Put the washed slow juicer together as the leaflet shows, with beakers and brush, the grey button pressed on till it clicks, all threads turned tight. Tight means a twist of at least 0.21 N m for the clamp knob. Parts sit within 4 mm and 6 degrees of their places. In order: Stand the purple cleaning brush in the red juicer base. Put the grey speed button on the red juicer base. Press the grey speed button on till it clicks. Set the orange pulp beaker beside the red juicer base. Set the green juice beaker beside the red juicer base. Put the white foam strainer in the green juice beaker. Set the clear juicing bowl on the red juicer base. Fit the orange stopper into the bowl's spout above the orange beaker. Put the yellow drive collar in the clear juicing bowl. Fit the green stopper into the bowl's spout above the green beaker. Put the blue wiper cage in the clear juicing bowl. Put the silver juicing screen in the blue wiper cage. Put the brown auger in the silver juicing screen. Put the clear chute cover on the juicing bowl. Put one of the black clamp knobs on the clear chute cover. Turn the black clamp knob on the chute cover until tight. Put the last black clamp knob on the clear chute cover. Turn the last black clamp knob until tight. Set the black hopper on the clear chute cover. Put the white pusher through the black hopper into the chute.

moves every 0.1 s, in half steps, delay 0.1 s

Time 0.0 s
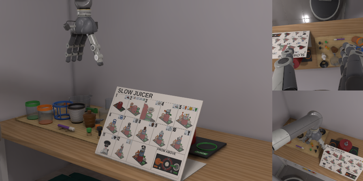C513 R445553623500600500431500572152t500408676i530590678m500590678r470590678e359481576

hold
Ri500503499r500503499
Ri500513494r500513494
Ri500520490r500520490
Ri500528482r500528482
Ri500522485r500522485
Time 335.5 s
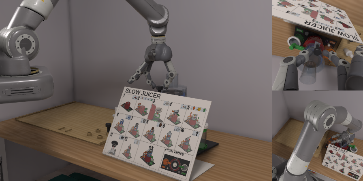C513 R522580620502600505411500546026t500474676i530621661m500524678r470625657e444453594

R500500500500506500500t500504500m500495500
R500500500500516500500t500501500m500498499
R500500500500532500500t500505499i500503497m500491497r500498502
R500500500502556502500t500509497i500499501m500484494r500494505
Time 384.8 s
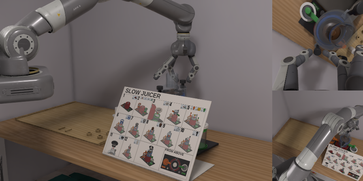C513 R551580649500600500401500510032t500471676i530623659m500527678r470621660e467482606

R500502500t500505500m500495500
R500502500500502500500t500505500m500495500
R500502498500506500500t500505500m500495500
R500500500500512500500t500503499i500503497m500495498r500503497
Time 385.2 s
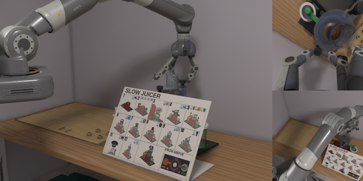C513 R551580649500600500401500514023t500476676i530620661m500523679r470621661e467482606

R498500500500524500500t500507497i500500499m500487495r500500499
R498500500500540500500t500512495i500496503m500480492r500496503
R500500500500566500500i500494505r500494505
R500498500500588500500t500513495i500495504m500481492r500495504
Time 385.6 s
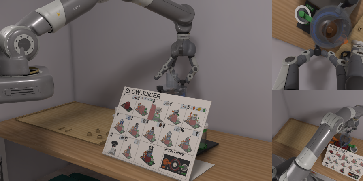C513 R551580649500600500410500543021t500476675i530613667m500521677r470613666e466483607

R500498500500598500500i500496502m500481493r500496503e487506524
R500498498500598500500i500497502
R498498500500598500500r500497502
R498498500500598500500i500494504
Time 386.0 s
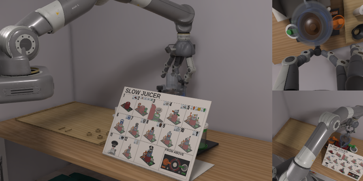C513 R551580649500600500464500593021t500477675i530610669m500521677r470610669e464484612

R500498498500600500500i500495503
R500498500500592500500
R498498500500556500500r500498501e492506517
R498498500500518500500i500498501
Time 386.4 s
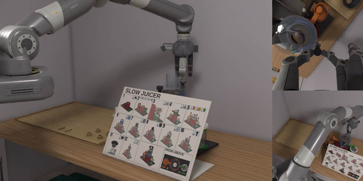C513 R551580649500600500525500597021t500477675i530604672m500521678r470608670e462485616

hold
Ri500497501r500497502
Rt500510497i500498501m500485495
R498498500500494500500t500503499i500501500m500495498r500499500
R498498500500482500500t500499500i500502499m500501500r500501499
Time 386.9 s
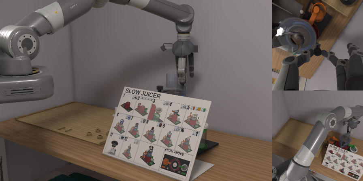C513 R551580649500600501524500597021t500476675i530602673m500521678r470604673e462485616

R500498500500446500500t500498500m500502500
R500500500500410500500t500497500m500503500r500502499
R500500498500394500500t500497500
R500500498500392500500
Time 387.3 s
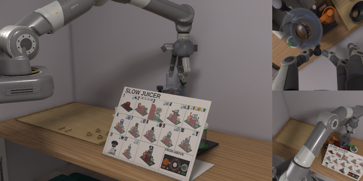C513 R551580649500600500466500594027t500473676i530603673m500524678r470606671e464484612

R500500500500392500500i500506496m500502500r500505497e510496484
R500500500500394500500t500499500i500514491r500511492
R500500500500396500500t500499500i500515489r500511492
R500498498500400500500i500513490m500501500r500510492
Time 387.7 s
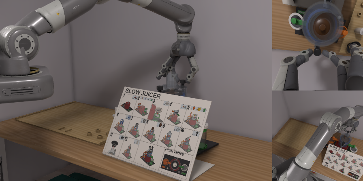C513 R551580649499600500408500539030t500472676i530616665m500526678r470615665e466483607

R500498498500434500500i500506495r500509493
R500500500500474500500i500510492r500507494
hold
Ri500505496
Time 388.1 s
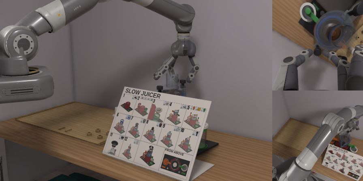C513 R551580649500600500400500510031t500471676i530624658m500527678r470624658e468482605

Rt500502500m500498500
R500500500502502500500t500505500m500495500
hold
R500500500500506500500t500504500m500495500
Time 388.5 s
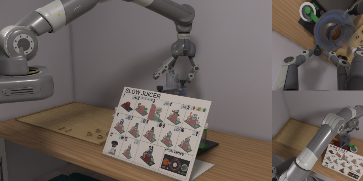C513 R551580649499600500401499511024t500475676i530623659m500523678r470624657e468482605

R498500500500510500500t500501500m500499500
R498500500500520500500t500505498i500500499m500491497r500497503
R500500500500536500500t500510496i500496503m500484494r500493506
R500500500498562500500t500513495i500493506m500481492r500493506
